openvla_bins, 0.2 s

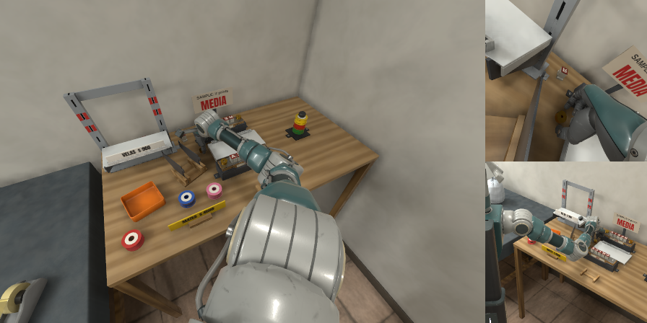R -184 -63 902, -1 69 72, -46 -64 61, 23, tips 15 20 124, 15 73 125, 7 44 74, -10 40 66, -22 39 60. Base. Head -72 47. Camera 1445, 0 -68 -73

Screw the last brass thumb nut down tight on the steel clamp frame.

127 130 131 128 128 128 61 128 128 128 128 128 128 128 128 128 128 128 128 128 128 128 128 128 128 128 128
